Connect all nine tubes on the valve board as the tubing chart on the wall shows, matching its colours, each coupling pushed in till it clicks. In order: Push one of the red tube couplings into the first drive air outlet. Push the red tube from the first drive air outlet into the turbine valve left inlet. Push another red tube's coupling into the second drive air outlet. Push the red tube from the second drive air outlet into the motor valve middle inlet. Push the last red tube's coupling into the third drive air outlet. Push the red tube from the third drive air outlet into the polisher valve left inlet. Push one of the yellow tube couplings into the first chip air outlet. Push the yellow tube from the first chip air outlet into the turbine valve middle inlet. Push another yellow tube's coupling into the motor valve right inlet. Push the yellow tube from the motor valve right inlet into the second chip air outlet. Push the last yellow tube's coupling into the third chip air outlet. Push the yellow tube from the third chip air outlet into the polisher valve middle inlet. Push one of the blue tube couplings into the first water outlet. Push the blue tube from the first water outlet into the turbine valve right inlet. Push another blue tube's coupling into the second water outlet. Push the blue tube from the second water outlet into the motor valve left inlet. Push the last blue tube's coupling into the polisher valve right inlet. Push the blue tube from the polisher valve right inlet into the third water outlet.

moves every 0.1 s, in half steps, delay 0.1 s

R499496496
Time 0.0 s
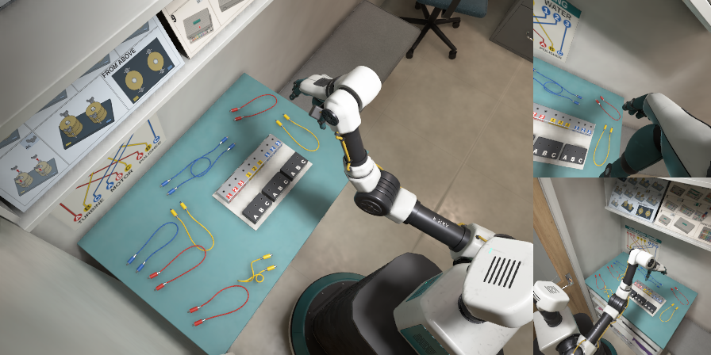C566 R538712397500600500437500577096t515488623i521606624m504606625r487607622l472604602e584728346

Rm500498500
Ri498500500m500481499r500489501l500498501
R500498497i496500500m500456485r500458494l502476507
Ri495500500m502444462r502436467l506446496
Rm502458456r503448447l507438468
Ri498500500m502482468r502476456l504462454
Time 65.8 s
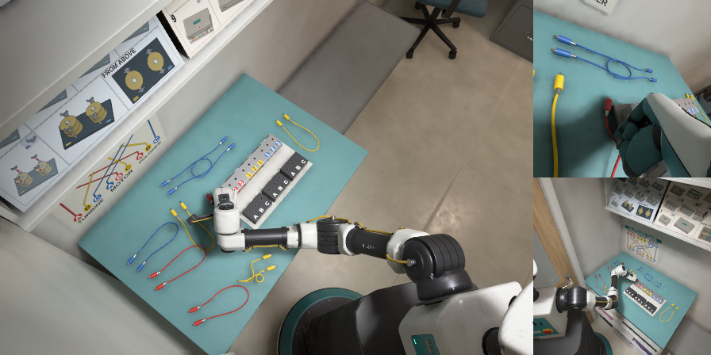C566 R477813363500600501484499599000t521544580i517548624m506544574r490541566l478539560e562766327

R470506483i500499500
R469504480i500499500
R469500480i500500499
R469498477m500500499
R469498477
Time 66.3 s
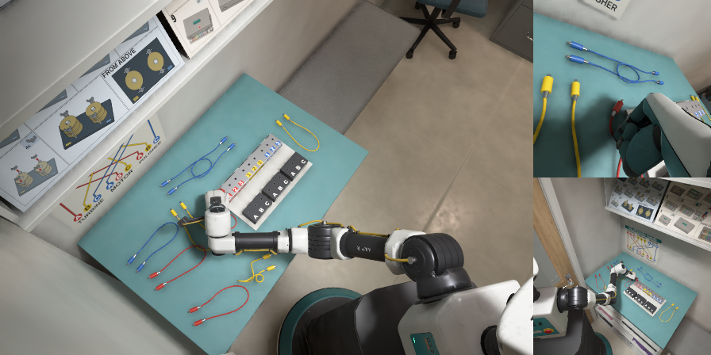C566 R470814361500600500484500599000t521544580i517547624m507544575r490541566l478539560e555764322

R475492483
R485480489m499499499
R494460495
R498434496i499503501
R498410496
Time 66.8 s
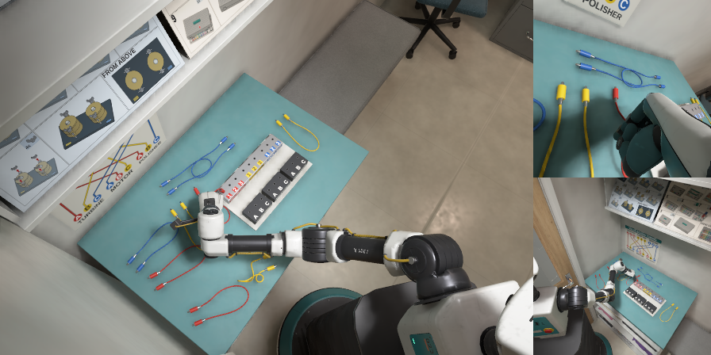C566 R467809358500600500484500599000t521544580i518546624m506544574r490541566l478539560e551762319

R500392497i499504501
R499404499
R498440496i499503501
R500476497
Ri500502501
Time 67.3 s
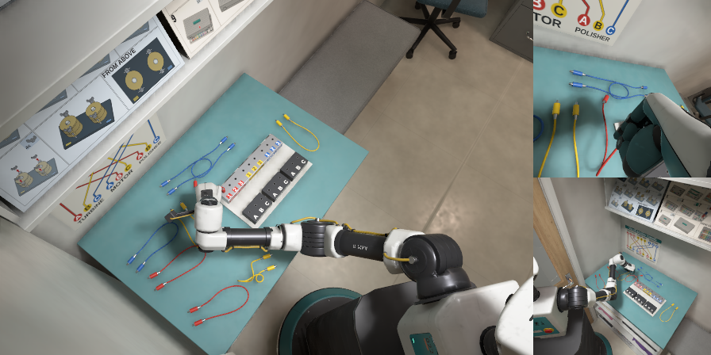C566 R466791358500600500483500599000t521544580i517548625m506543574r490541566l478539560e550760323

Ri500499500
hold
hold
R504494498
R503494500
hold
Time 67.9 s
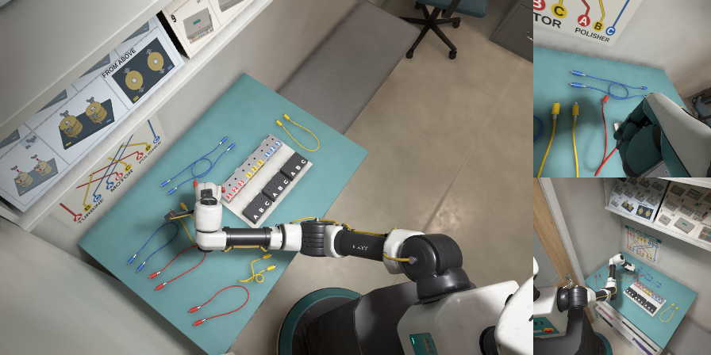C566 R466791358500600500483500599000t521544580i517547624m506543574r490541566l478539560e549760323

R503496500
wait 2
Rt499500502i499504501
Rt499499515i498518504
Rt497483537i497539504
Rt495455541i498551500l501500500
Rt495446527i500543496
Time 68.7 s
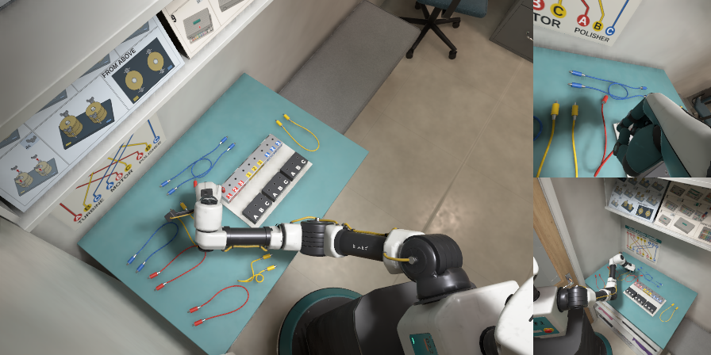C566 R466791358500600500483500599000t520542597i515563628m506543574r490541566l478539560e549760323

Rt497460508
Rt499481498
hold
hold
R485472525502516504500t500511501i500489501
R470448554503532506500
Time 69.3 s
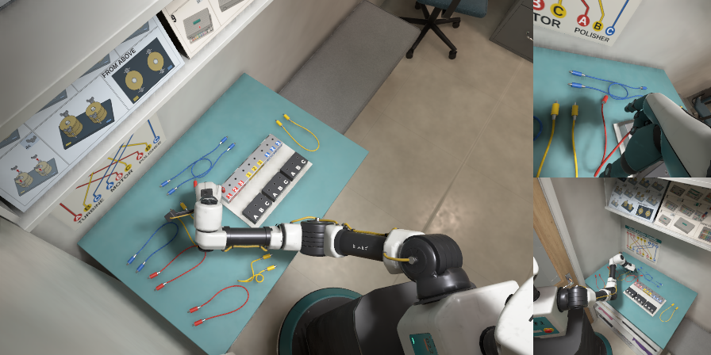C566 R466791358500600500483500599071t515488623i515605624m506543574r490541566l478539560e549760323

R456428577503542508500t500513501i500487500
R457422582503546511500t500509496i500487489
R464418584506546514500t500511490i500486484
R472418578505542515500t501512483i501489484
R483424566505536515500t500509486i501491492
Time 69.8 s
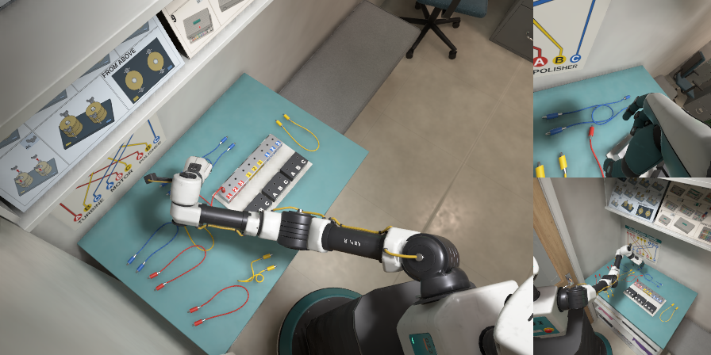C566 R456776376493600503517498599040t515507621i516582616m506543574r490541566l478539560e532740323

R490432556502530515500t500511491i501490498
R496454534502520513500t501511497i501495500
R501474517t501510499i500495500
R504492501t500499499i500498499l501500499
Rt500499499i501496498m500500498r500500498l501501498
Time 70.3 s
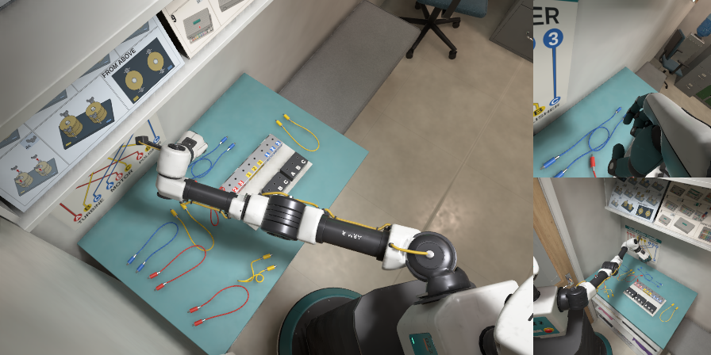C566 R452763388484598507538499592018t517524607i517570608m506543574r490541566l478539560e523720324

Rt500499500i500498500m500500501r501500500l501500500
Rt500503500
Rt501504500r500500501l500500501
R507496495t500502499i500497499m501500500
R508496494t500501500i500499500
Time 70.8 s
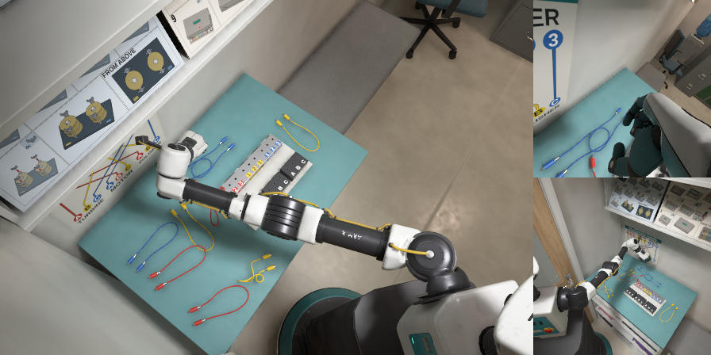C566 R452763389484598508538499593015t517525606i517568608m506543574r491541566l479539560e523720324

Rt500501500i500497499m500500499r500500499l500500499
Ri500501500m499500500r500499500l501500500
Rl501500500
Rm500500501l500500501
B500499501
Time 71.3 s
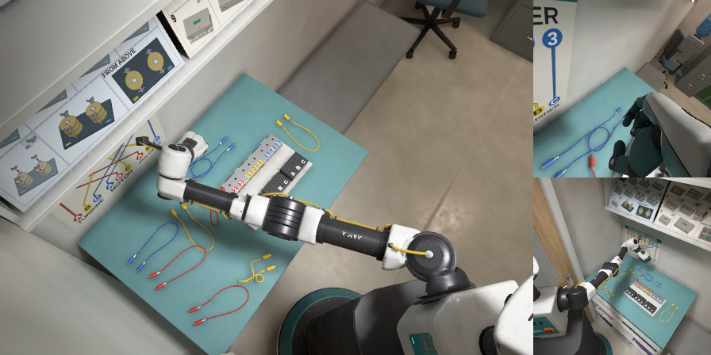C566 R452763388484598508538499593013t517527606i517567607m506543574r490540566l479539560e524722324

Rr500501500 B499493510
B497484524
B496475537
Rl500500499 B495469545
B495466548
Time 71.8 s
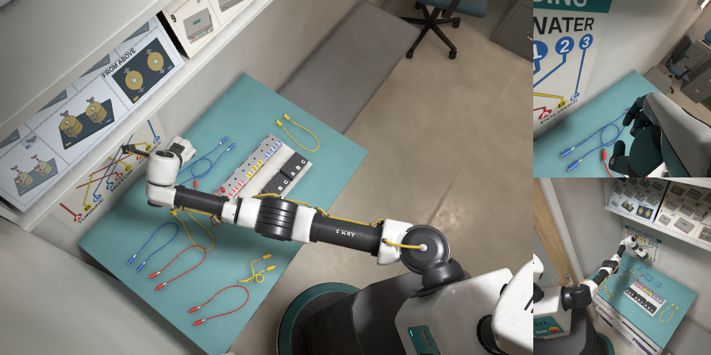C566 R441763382483598506530499595013t517527606i517567607m506543575r490540566l479539560e519721325

B496470543
B497477534
B498488519
hold
hold
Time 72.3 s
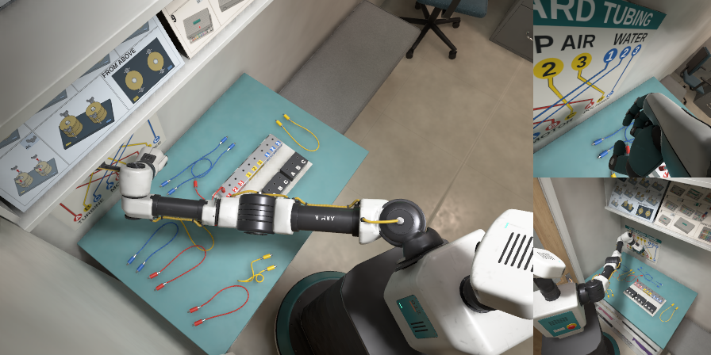C566 R425764374483598504518499598013t517527606i517567607m506543575r490541566l478539559e508722325

hold
hold
hold
hold
hold
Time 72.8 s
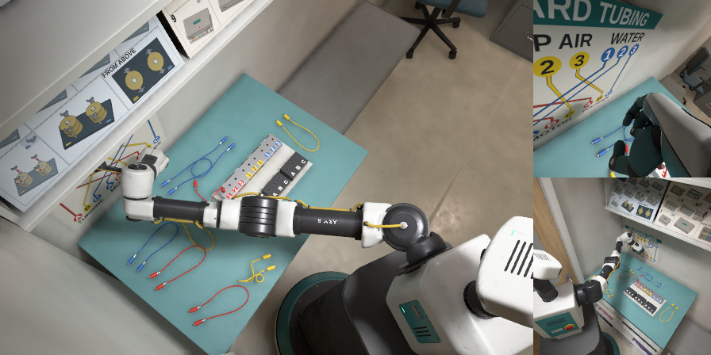C566 R426763373483598504518499598013t517527606i517567607m506543575r490541566l478539559e508722325

hold
hold
hold
hold
R504500499
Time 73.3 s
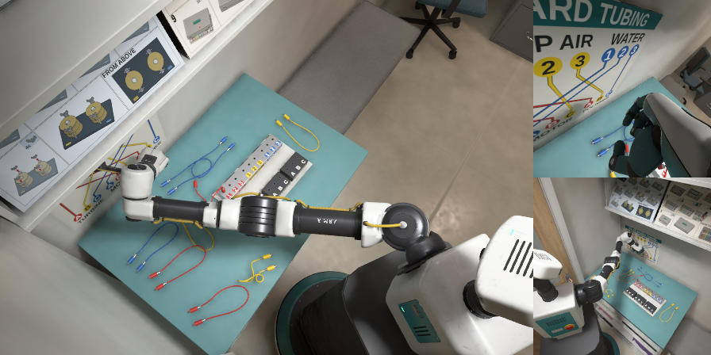C566 R426763373483598504518499598013t517527606i517567607m506543575r490541566l478539559e508722325

R504514499e498512501
R506530498e498536501
R508546497e500554503
R504544499e498550501
R504534499e497546502
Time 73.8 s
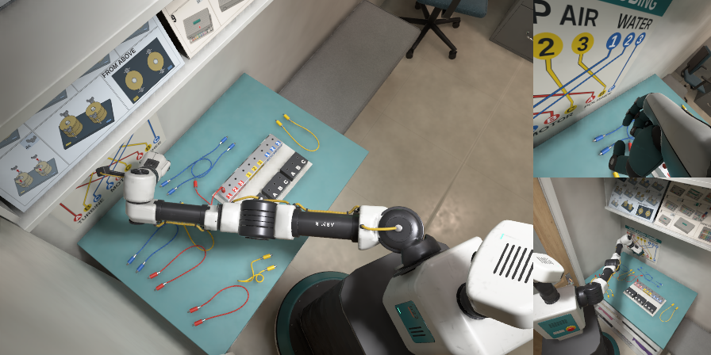C566 R426771373483598504518499598013t517527606i517567607m506543575r490541566l478539559e508728325

R504518499e498530504
R506502498
hold
hold
hold
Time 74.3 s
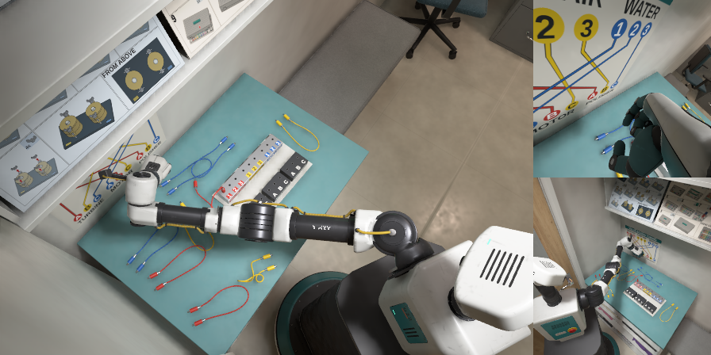C566 R425775373483598504518499598013t517527606i517567607m506543575r490541566l478539559e508736325

hold
R519526499505516507500
R536554499509534516500
R553582499514548522500
R563588502515554528500
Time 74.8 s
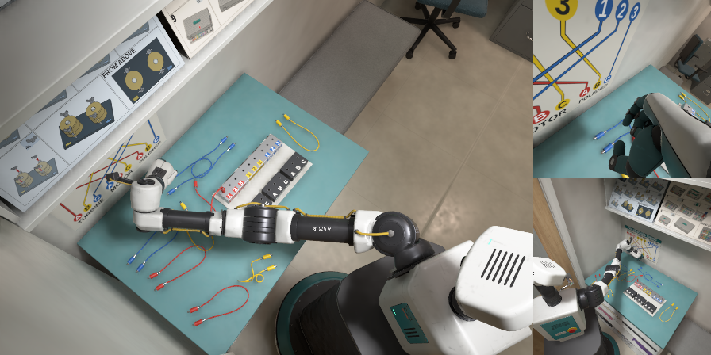C566 R429782373477597511533497594013t517527606i517567607m506543575r490541566l478539559e510741326

R576592500517558530500
R586586500515558531500
R591568504512552523500
R591550511510546517500
R581534513507538510500
